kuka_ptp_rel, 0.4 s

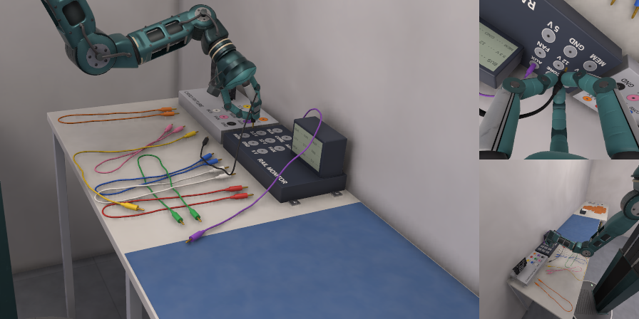R joints 19 18 88 -50 -85 -82, 506 -261 117, 34 -29 -89, 40 90 -14, 7, tips 0 -11 152, 11 6 151, -10 6 152. Torso joints 779. Base. Camera -589 -1072 677, 71 54 -45, 63 -77 6

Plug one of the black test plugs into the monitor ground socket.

PTP_REL {A1 -0.42, A2 1.91, A3 -8.53, A4 -2.33, A5 3.07, A6 1.53}
GRIP(0.0)
